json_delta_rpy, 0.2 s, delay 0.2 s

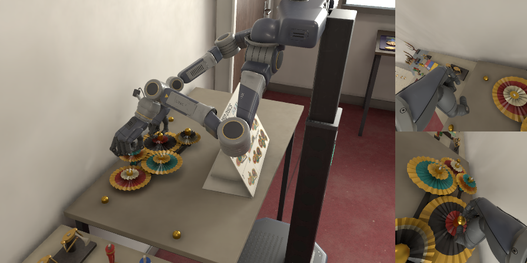R 533 114 849, 0 0 -100, 35 94 0, 11, tips 17 29 106, 17 66 107, 7 43 68, -10 40 61, -21 40 55. L 443 480 1004, -1 0 -100, -54 -84 0, 19, tips 16 -23 107, 17 -71 108, 6 -43 74, -10 -40 66, -21 -39 59. Base. Camera -201 1402 1735, 34 -79 -50, -92 -40 0

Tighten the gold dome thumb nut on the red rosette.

{"right": {"position": {"x": -0.7, "y": -0.4, "z": -0.1}, "rotation": {"roll": -0.1, "pitch": 0.0, "yaw": -8.8}, "grip": 0.00, "middle": {"middle_x": 0.0, "middle_y": 1.0, "middle_z": -0.9}}}
